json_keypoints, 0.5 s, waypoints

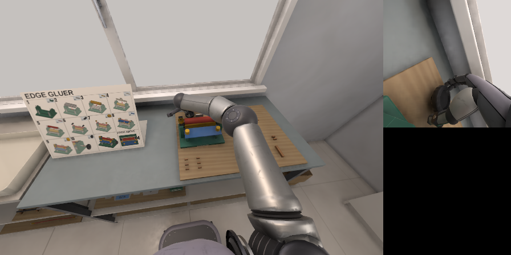R 685 -83 817, 0 -34 -94, 100 -1 0, 65, tips 13 0 104, 20 78 106, 5 78 106, -8 34 55. Base. Head -8 49. Camera 129 -12 1331, 65 -10 -75, -15 -99 0
{"arm": {"points": [684.9, -42.3, 929.7, 642.1, -82.3, 816.7, 727.4, -83.1, 816.8], "thumb": [12.7, 0.4, 104.5], "index": [20.1, 78.2, 105.7], "middle": [5.2, 78.4, 105.5], "ring": [-8.5, 33.9, 55.2]}, "base": [0.0, 0.0, 0.000], "head": [-0.148, 0.849]}

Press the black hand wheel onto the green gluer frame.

{"arm": {"points": [684.9, -42.3, 929.8, 657.2, -82.4, 816.7, 712.4, -82.9, 816.8], "thumb": [14.2, 31.0, 100.1], "index": [18.9, 62.0, 104.3], "middle": [5.2, 60.0, 102.8], "ring": [-8.5, 33.9, 53.2]}}
